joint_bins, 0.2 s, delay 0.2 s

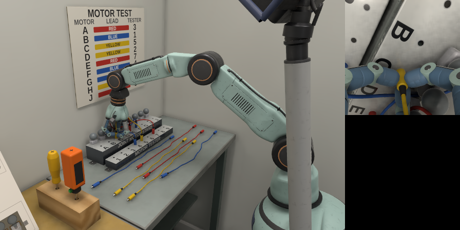R joints -9 37 62 -3 63 9, 630 90 72, 13 0 -99, 99 1 13, 7, tips 0 -13 132, 9 6 132, -9 5 132. Torso joints 136. Base. Camera -106 853 587, 48 -79 -37, -85 -53 3

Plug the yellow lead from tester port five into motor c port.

128 126 127 128 131 128 37 128 118 133 142 136 135 115 136 135 128 128 128 128
